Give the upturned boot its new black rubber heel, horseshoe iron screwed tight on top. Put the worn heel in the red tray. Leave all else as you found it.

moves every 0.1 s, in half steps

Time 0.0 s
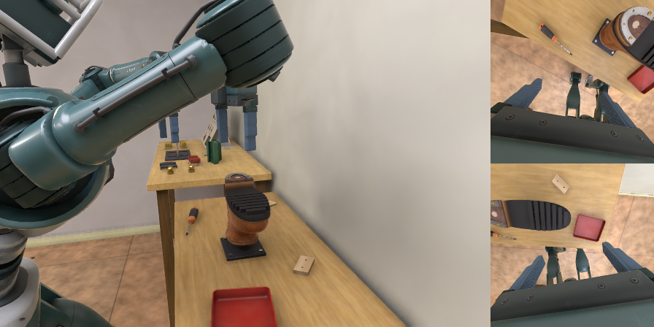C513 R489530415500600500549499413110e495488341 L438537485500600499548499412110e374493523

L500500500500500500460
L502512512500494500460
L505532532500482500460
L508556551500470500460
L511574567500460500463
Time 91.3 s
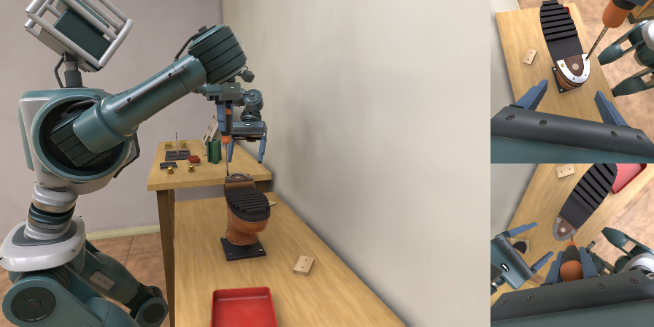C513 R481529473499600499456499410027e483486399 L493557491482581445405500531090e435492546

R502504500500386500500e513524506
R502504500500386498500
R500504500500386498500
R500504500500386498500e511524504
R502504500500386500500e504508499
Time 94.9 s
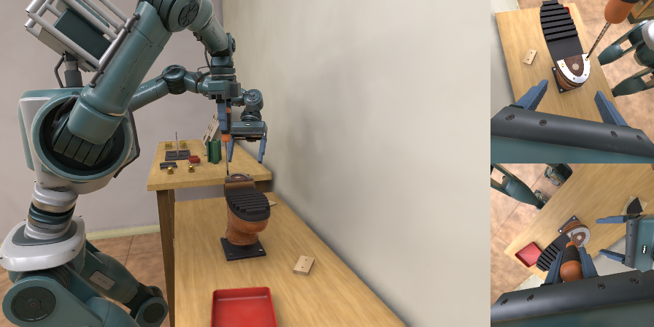C513 R481529473501600501537498593027e465463399 L493557491482581445405500531090e435492546

R500510500500562500500e508506501
R500508500500492500500e525522492
R502504500500428500500e535534488
R502502500500394500500
R502502498500388500500
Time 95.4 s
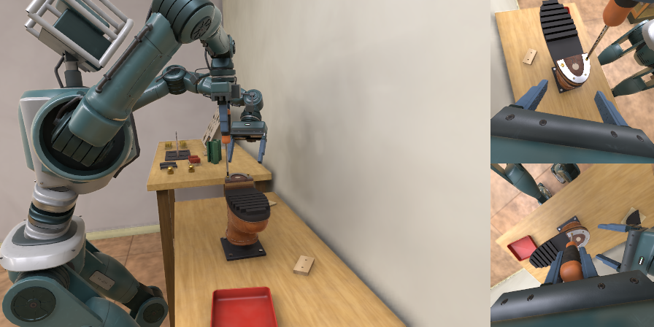C513 R481529473501600501502499600027e470468398 L493557491482581445405500531090e435492546

R502504498500386500500
R502504498500386500500e526530496
R502504500500386500500
R500504498500388500500
R502504498500388500500
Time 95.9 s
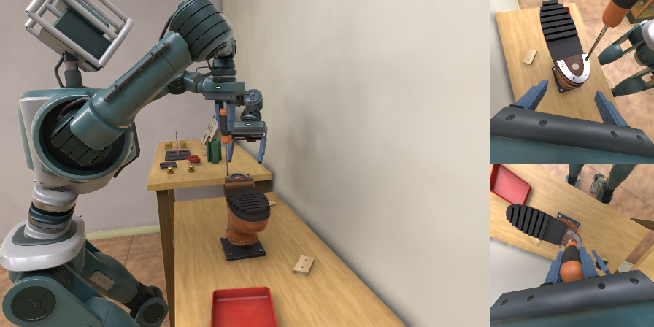C513 R481529473499600502417498556027e477476397 L493557491482581445405500531090e435492546

R502504498500386500500e517522503
R502504500498386500500
R500504500500388498500e511518506
R500504500500386498500
R502504498500386498500
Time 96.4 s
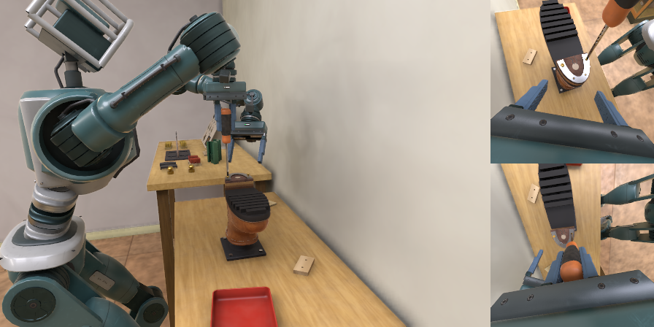C513 R481529473499600500408499460027e481482398 L493557491482581445405500531090e435492546

R502504500500386500500
R502504500500386500500e513522506
R502504500500388498500
R500504500500388498500
R502504500500386498500
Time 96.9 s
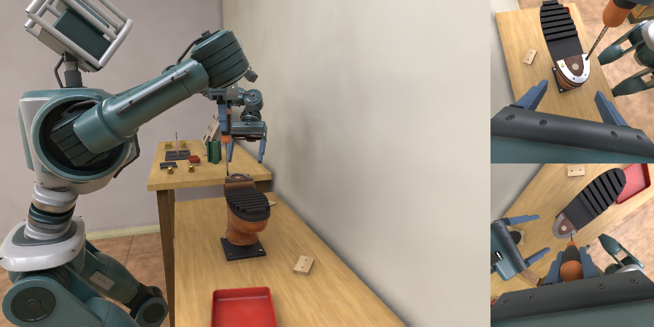C513 R481529473500600499484499401027e484488399 L493557491482581445405500531090e434492546

R502504500500386500500e511522506
R502504500500388500500
R500504500500386498500e507514505
R500504500500386498500e500500502
R500504500500394498500
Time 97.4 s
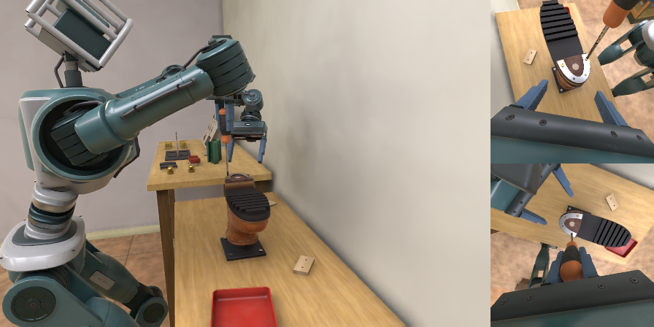C513 R480529473501600499575499433027e486492400 L493557491482581445405500531090e435492546

R500504500500430500500
hold
hold
R500504500500498500500
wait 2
R500498500
